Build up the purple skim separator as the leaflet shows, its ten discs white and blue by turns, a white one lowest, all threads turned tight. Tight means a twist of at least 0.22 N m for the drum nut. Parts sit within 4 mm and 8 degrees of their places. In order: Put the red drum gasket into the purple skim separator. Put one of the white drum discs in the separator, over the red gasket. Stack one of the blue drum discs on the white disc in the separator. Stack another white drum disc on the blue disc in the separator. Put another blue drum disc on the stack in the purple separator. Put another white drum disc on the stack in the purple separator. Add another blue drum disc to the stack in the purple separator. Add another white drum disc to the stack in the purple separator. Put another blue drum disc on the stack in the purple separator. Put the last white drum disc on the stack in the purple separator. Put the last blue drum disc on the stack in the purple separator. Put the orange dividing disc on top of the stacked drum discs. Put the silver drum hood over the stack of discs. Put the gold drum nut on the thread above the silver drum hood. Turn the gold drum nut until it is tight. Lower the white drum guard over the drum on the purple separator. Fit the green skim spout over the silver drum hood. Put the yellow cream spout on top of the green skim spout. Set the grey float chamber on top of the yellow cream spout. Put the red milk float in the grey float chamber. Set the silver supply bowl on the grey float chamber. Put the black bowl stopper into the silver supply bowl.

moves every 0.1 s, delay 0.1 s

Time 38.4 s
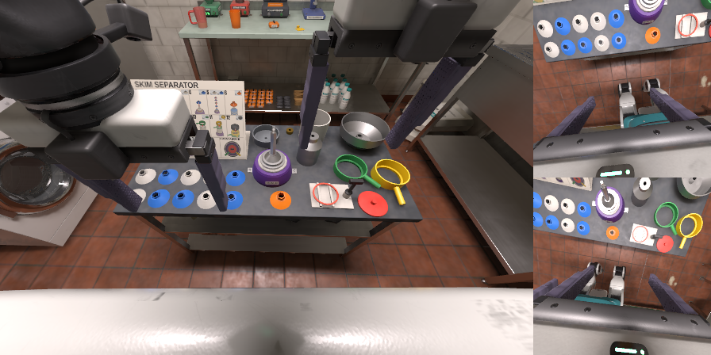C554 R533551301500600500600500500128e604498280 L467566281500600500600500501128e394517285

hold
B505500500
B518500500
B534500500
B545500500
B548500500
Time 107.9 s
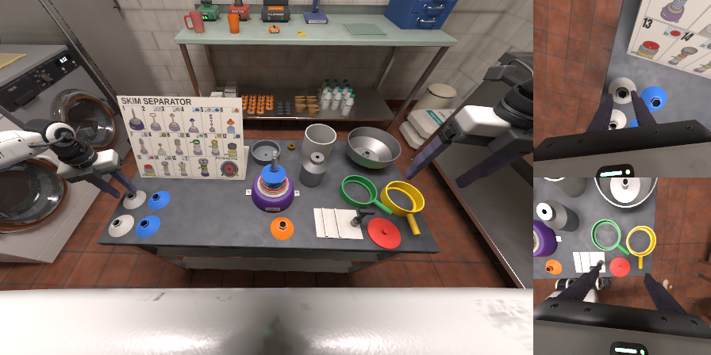C554 R601590311500600500598500480104e637529245 L378638329500600500592500539042e371546258

L500511500
L500506500500500500478
L500503500
hold
L500501500
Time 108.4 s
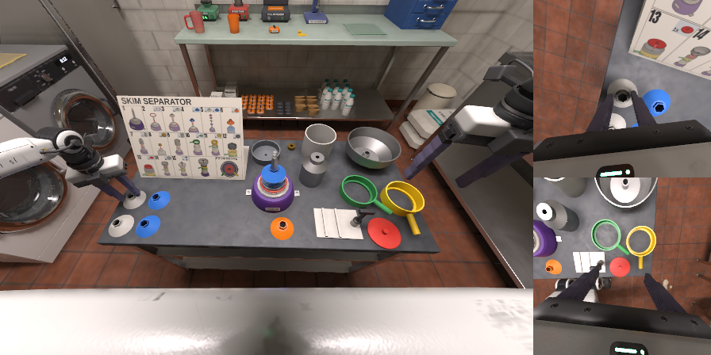C554 R601590311500600500598500480104e637529245 L378643329500600500591500541042e372548259

hold
hold
L500500500500500500494
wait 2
L500494500
L501485500
L505470500
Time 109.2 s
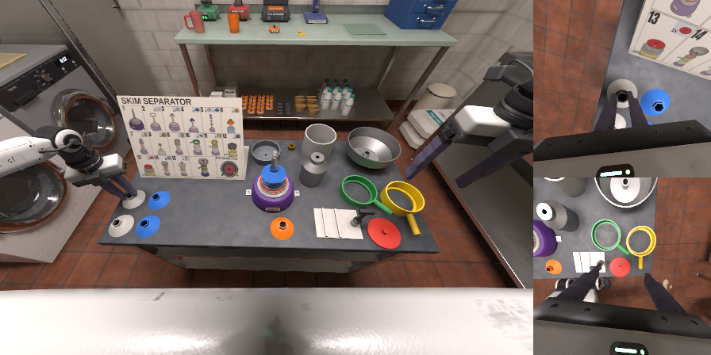C554 R601590311500600500598500480104e637529245 L378642329500600500591500541025e372548259

L512459500500501500500e495485494
L524458501500503500500e498486500
L535463502499504500500e501490504
L542470503499504500500e504493510
L546475503499504499500e506493514
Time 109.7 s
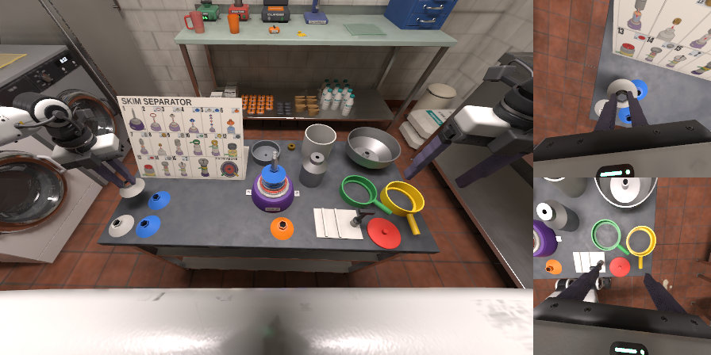C554 R601590311500600500598500480104e637529245 L390621329499600500593501536025e371541257

L548477502500505499500e508493517
L549477502500505499500e510497518
L548477503500505500500e512496521
L548478503500505500500
L548477503500504499500
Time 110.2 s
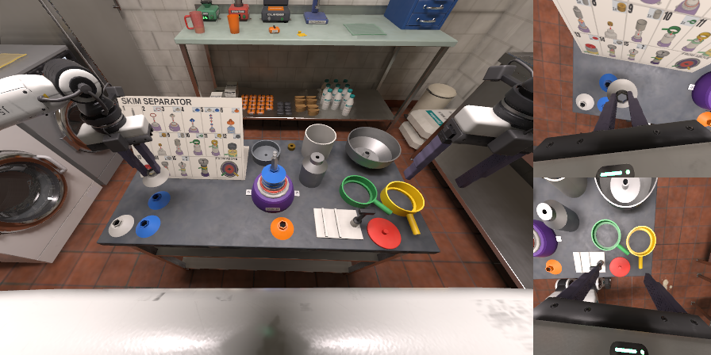C554 R601590311500600500598500480104e637529245 L415609331499600500596500528025e375538267

L548476502499504499500
L548477502499505500500
L548477503500505500500
L549477503500505499500
L548477503500505499500
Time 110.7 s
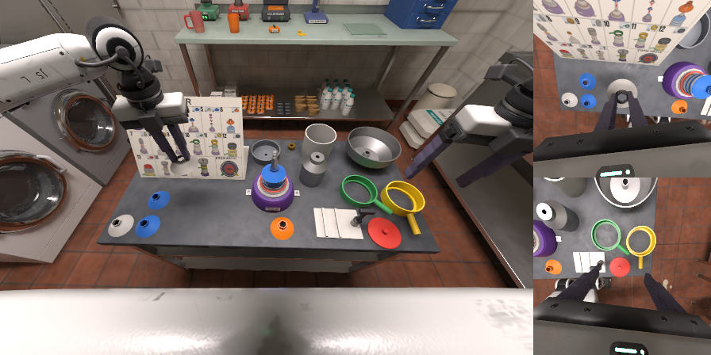C554 R601589311500600500598500480104e637529245 L444594332499600500598501519025e387534281

L548478502500505500500e533486524
L549478503500505500500e535484522
L550481502500505499500
L551485503500505499500
L551489503501505500500
